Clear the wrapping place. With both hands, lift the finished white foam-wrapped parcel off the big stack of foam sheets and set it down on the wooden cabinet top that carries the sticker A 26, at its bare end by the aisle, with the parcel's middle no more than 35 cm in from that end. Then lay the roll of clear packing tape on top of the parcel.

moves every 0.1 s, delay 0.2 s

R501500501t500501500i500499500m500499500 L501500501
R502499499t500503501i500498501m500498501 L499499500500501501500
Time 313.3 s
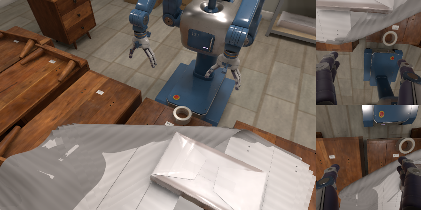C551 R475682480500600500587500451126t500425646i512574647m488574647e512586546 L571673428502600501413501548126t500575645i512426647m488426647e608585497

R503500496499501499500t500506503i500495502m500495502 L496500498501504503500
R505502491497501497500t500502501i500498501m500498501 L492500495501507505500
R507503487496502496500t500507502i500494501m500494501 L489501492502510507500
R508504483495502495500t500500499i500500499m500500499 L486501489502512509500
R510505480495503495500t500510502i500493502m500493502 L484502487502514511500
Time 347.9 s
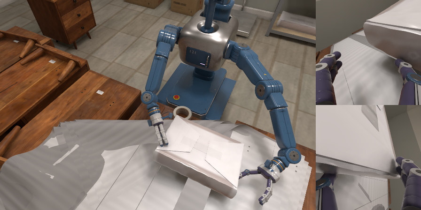C551 R503722376531541414488412453123t500430645i512568646m488571646e510654495 L592732326418526449460538584120t500569645i512432647m488432647e634684433

R508477501t500519504m500486503e496497492 L493472507e490491497
R507475500e496496492 L492471507e490490497
R508473501m500486503e496495493 L493470508e490490497
R507472501e496494493 L493469508e490489497
R508474501t500518504e496495492 L493471508e490491497
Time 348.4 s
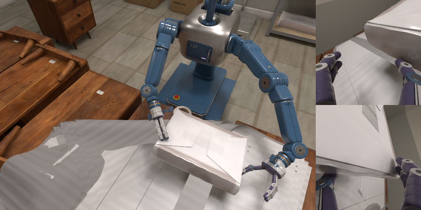C551 R503710376531541414487412453120t500431646i512568646m488569646e510642495 L592720326418526449460538584121t500569645i512432647m488432647e634672433

R507473501e496495492 L493470507t500514495e490490497
R508474501e496496492 L493471508e490491497
R507473501e496496492 L493469508e490490497
R508474501e495497492 L493470508e489491497
R507474501e495496492 L493470508e489492497
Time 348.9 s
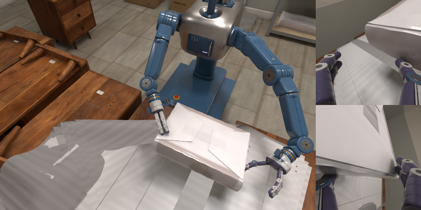C551 R503698376531541414487412453119t500432646i512568646m488568647e510631495 L592708326418526449460538584121t500569646i512432647m488432647e634660433

R508472501e495495492 L493469507e489491497
R508472501e495495492 L493468508e489490497
R508473501t500517503e495496492 L493469508t500513495e489491497
R508474501e495497492 L493470508e489492497
R508475501t500516503m500491502e495497492 L493471508e489493497
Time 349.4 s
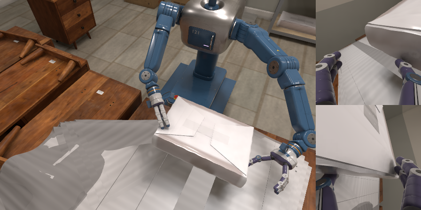C551 R503687376531541414487412453118t500432646i512568646m488566647e510619495 L592696326418526449460538584121t500570646i512432647m488432647e635648433

R507474502e495497492 L493470508e489493497
R507474502t500515503e495497492 L493470508e489492497
R507474502t500515504m500492502e495497492 L493470508e489493497
R508475502t500514504m500493502e494497492 L494470508e489493497
R508475502e494498491 L494471509e489493497
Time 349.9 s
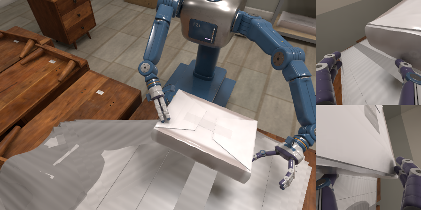C551 R503675376531541414487412453117t500433645i512568646m488566647e511608496 L591684326418526449460538584121t500570646i512432647m488432647e635637433

R508476502m500494502e494499491 L494472509e488495497
R507480502t500515504e493502490 L494476509e487499496
R507485502t500515504m500495501e493507490 L493481508t500512495e487504496
R507490501m500495501e494513491 L493487508
Rm500496501 L494491509502499503500
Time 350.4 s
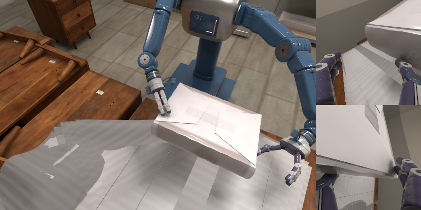C551 R503666376531541414487412453118t500431646i512568646m488566648e510598495 L592676326418525449460538584121t500570646i512432647m488432647e634627433

R508495502t500514504
Rm500498501
hold
hold
Rm500498500 Lt500514495
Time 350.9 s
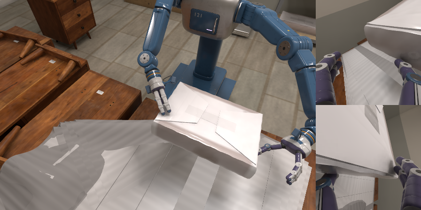C551 R504665376531541414487412453119t500431646i512568646m488566647e511598495 L591675326418526449460538584120t500568646i512432647m488432647e634627433

R505495503 L492491510t500514494
R502495507 L488492513
R497495511m500499500 L482493517t500515494
R494496514t500514503 L478493520502500503500
R490498518 L473494524503502503500
R487499521499502496500 L468496526503504504500
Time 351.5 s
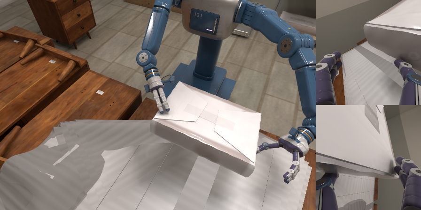C551 R500666380531541414488412453120t500431646i512568646m488568646e509596497 L587676329418526449461538584119t500568645i512432647m488432647e635621433

R483500524498503496500t500513503 L463498530503506504500t500516495
R480502528497503496500t500515504 L459500533503508504500t500518494
R477505532497503496500 L455502536503510504500
R475506533497504496500t500516504 L453504537503511504500t500520493
R474508535498504496500m500495502 L454506537503511503500
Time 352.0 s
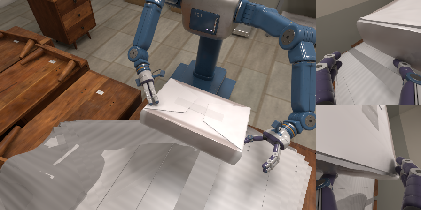C551 R488669393531539414489411456123t500429645i512568646m488570646e500590502 L572679342412526461472538588121t500570645i512432647m488432647e631616434

R474509536498504496500 L454508538503509503500
R475510535498504496500t500516504m500493502 L453509538503507503500t500505498
R475512536498505496500t500515505m500491503 L452509540503505503500t500501499
R474514537m500491503 L454510539503503502500t500497502
R473514537500506497500t500506502m500494502 L460510538503503502500t500493503
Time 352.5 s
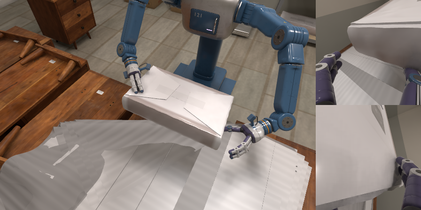C551 R474674411531537412489410458116t500436646i512568646m488571646e482589512 L554685358405525479490538592126t500583640i512432647m488432647e621616433

R472514538t500503501m500496501 L462512538503503501500t500492504
R472514538499502499500t500502501 L460513539502504500500t500486505i500510503m500504501
R469518539499502499500t500501501m500492502 L459514540502504499500t500487505i500515505m500506502
R470517538500503500500t500500501m500491502 L459514540501505499500t500488504m500507502
R472516538500504500500t500500501 L460514541501505498500t500491503i500521508m500507502
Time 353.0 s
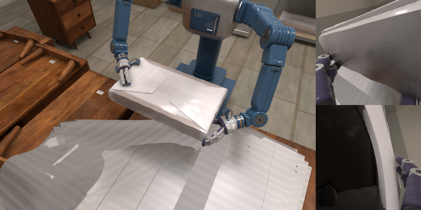C551 R460683430528536411485410459115t500437647i512568646m488572646e463594528 L536694375403522488497536593126t500572645i512419642m488432647e608616434

R473515537m500490502 L460515542501505498500t500493502
R472516537501505500500t500502501m500489503 L459515543502506497500t500493502i500526510m500509502
R472517537t500503501 L458517544502506497500
R473516536501505501500t500503501m500489503 L459516543501506497500t500494502i500528511m500511503
R474516535501506501500t500503501 L460517543500507497500t500494501i500529510m500512503
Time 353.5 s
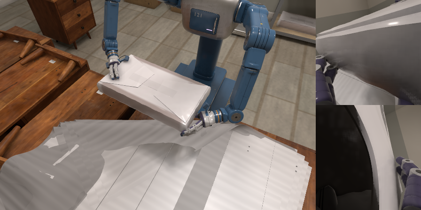C551 R442694453527535410484410460121t500431646i512568646m488571646e448606549 L516704395402521495503536593123t500562648i512413639m488431646e593621437

R474517536501507501500m500488503 L459517544500507497500
R473517536502507501500m500489503 L458517545499508497500i500529511
R473517535502508502500 L459517544499508497500t500499500i500527510
R474516533503509502500 L460517543498507497500t500501500i500525510m500507502
R474517534503509501500t500505501 L460518543498507498500t500503500i500522509m500505502
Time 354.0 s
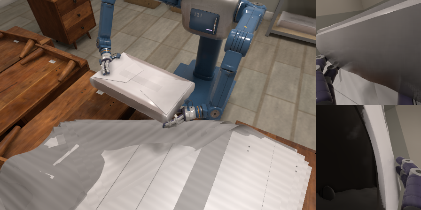C551 R426705473522534408483409462121t500430645i512568646m488568647e442618566 L499715413402521502509535593114t500557649i512417640m488435647e577629444

R474518533503508501500m500491502 L460518542497507498500t500505500i500520508m500502501
R475519532503508501500 L462518541497506498500t500505499i500518507m500501500
R476520530504508501500 L464518539497505498500t500504499i500517506m500501500
R478519526504508501500m500493502 L467517536497505498500t500503499
R480519521504508501500m500493502 L470516533497505498500i500516506
